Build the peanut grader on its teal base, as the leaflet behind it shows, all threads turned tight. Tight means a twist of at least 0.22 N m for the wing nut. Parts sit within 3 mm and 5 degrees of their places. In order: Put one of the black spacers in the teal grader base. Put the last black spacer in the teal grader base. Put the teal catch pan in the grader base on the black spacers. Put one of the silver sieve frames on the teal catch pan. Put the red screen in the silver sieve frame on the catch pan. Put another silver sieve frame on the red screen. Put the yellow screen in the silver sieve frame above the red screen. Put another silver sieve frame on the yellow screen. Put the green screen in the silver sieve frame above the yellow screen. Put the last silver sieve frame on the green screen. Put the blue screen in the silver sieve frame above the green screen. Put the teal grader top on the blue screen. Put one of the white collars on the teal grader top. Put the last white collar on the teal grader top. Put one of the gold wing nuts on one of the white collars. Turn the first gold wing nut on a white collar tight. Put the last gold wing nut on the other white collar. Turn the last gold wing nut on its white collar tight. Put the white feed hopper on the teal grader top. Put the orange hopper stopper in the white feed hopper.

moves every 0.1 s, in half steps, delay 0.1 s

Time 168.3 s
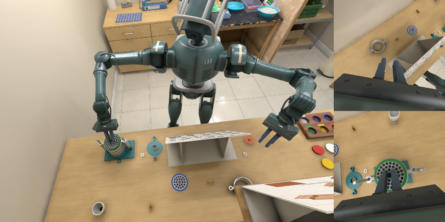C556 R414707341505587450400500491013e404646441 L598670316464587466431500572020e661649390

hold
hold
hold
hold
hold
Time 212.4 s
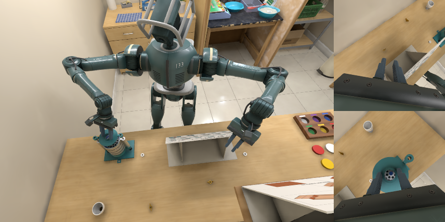C556 R412693342483591461409500541041e372635418 L561670312464587465431500572020e625643388

R500508500
hold
hold
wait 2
R500510500
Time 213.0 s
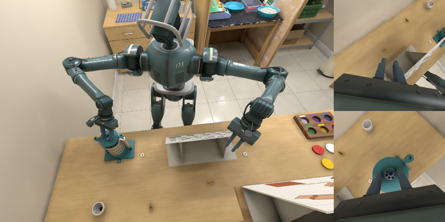C556 R412695342483591461409500541041e372636417 L561670312464587465431500572020e625643388

R501520502500498500500
R501528502
R498530501
R500522500
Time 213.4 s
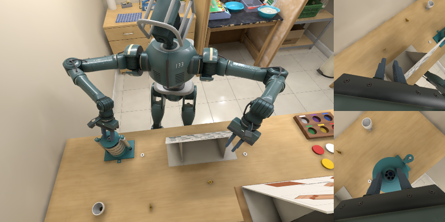C556 R412699342483591461408500540041e372637417 L561670312464587465431500572020e625643388

R500512500
R500504500
hold
hold
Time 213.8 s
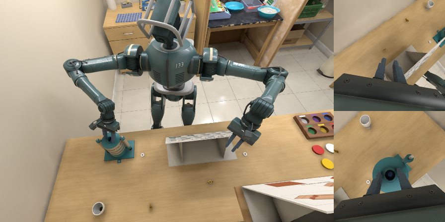C556 R412702342483591461408500540041e372638416 L561670312464587465431500572020e625643388

R500502500500500500513
R500500500
hold
hold
hold
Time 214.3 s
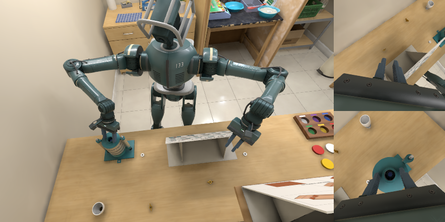C556 R412702342483591461408500540054e372638416 L561670312464587465431500572020e625643388

hold
R502492499
R501476497
R507464478500500500488
R519456450502502499500e525468456
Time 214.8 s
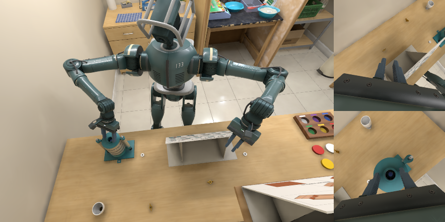C556 R412700341483591461408500540054e372638417 L561670312464587465431500572020e625643388

R538466425504502498500e543464426
R556486416504500498500
R571512428504500498500
R581534452504500498500
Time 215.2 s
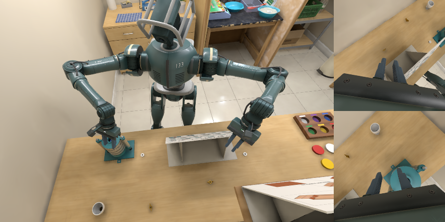C556 R420693327484592463409500541042e381632402 L561670312464587465431500572020e625643388

R586552483
R585568513504500498500
R576580535e533520463
R565588548503500496500
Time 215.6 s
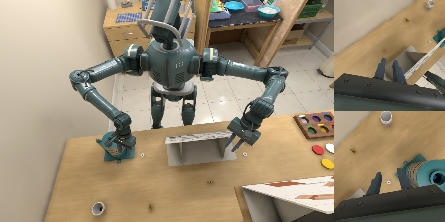C556 R438704322484593466409500541042e392635387 L561670312464587465431500572020e625643388

R551592548503500496500
R536600540
R522596525502500499500
R508584512e519542484
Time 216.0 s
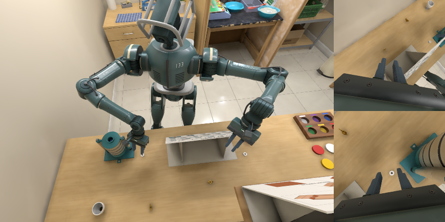C556 R450724332486594468409500541042e397643381 L561670312464587465431500572020e625643388

R502564504
R501542502
R500522500
R499508498
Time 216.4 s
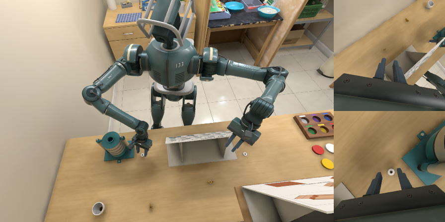C556 R451739333486594469409500542042e401651379 L561670312464587465431500572020e625642388

hold
hold
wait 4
R496512500
R490524498
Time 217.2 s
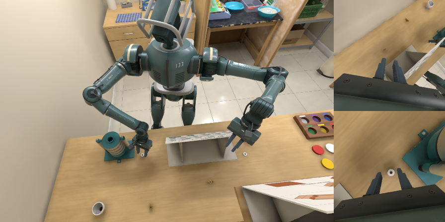C556 R451740333486594469409500542042e401652379 L561670312464587465431500572020e625642388

R493526499
R497520499
hold
R501504502
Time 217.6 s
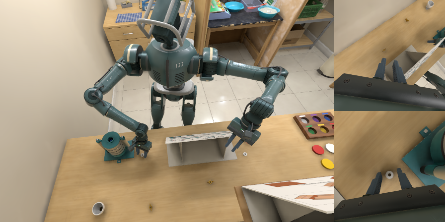C556 R450745333486594469409500542042e401655379 L561670312464587465431500572020e625642388

hold
R500500500500500500460
R500498500500500500460
R500498500500500500462
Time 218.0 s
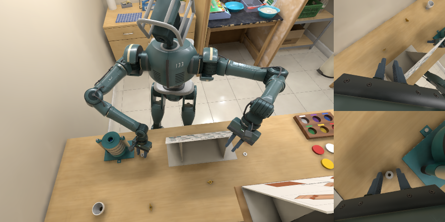C556 R450745333486594469409500542033e401655379 L561670312464587465431500572020e625642388

R500500500
hold
hold
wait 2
R500482500
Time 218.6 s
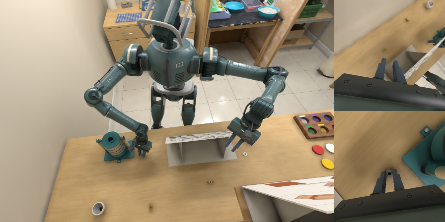C556 R450745333486594469409500542019e401655379 L561670312464587465431500572020e625642388

R500460500
R497432499e488456508 Le501500502
R496408500e482442514
R492394502500498500500e479440520
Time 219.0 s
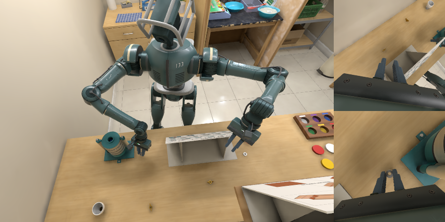C556 R449737333486594469409500542019e399650380 L561670312464587465431500572020e625642388

R488388504500494500500e472438530
R480386505500492500500e470440538
R473388509503490501500e466448544
R462390510503490501500e460450554
